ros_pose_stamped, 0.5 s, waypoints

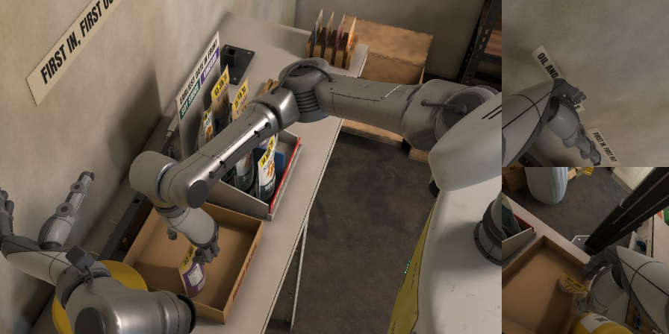R 547 -128 198, 34 0 -94, -94 0 -34, 46, tips 14 20 134, 25 82 136, 7 82 135, -12 82 131. L 620 93 639, 43 -90 2, -88 -42 24, 104, tips 9 10 133, 25 -112 135, 7 -113 135, -11 -113 131. Base. Camera 199 435 1294, 21 -57 -79, -94 -35 0
right_pose: {position: {x: 0.5468, y: -0.1281, z: 0.1976}, orientation: {x: -0.698, y: 0.696, z: -0.121, w: 0.121}}
right_gripper: {position: 0.0457}
right_thumb: {thumb_x: 0.0135, thumb_y: 0.0198, thumb_z: 0.1340}
right_index: {index_x: 0.0248, index_y: 0.0818, index_z: 0.1356}
right_middle: {middle_x: 0.0066, middle_y: 0.0817, middle_z: 0.1352}
right_ring: {ring_x: -0.0115, ring_y: 0.0824, ring_z: 0.1314}
left_pose: {position: {x: 0.6203, y: 0.0931, z: 0.6395}, orientation: {x: 0.633, y: -0.297, z: 0.554, w: 0.452}}
left_gripper: {position: 0.1037}
left_thumb: {thumb_x: 0.0088, thumb_y: 0.0099, thumb_z: 0.1331}
left_index: {index_x: 0.0249, index_y: -0.1125, index_z: 0.1348}
left_middle: {middle_x: 0.0065, middle_y: -0.1125, middle_z: 0.1353}
left_ring: {ring_x: -0.0114, ring_y: -0.1132, ring_z: 0.1313}
base: {forward: 0.0000, left: 0.0000, turn_left: 0.000}

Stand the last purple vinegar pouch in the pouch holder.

right_pose: {position: {x: 0.5470, y: -0.1263, z: 0.1236}, orientation: {x: -0.693, y: 0.700, z: -0.123, w: 0.123}}
right_gripper: {position: 0.0454}
right_thumb: {thumb_x: 0.0139, thumb_y: 0.0195, thumb_z: 0.1340}
left_pose: {position: {x: 0.6204, y: 0.0931, z: 0.6395}, orientation: {x: 0.633, y: -0.297, z: 0.554, w: 0.452}}
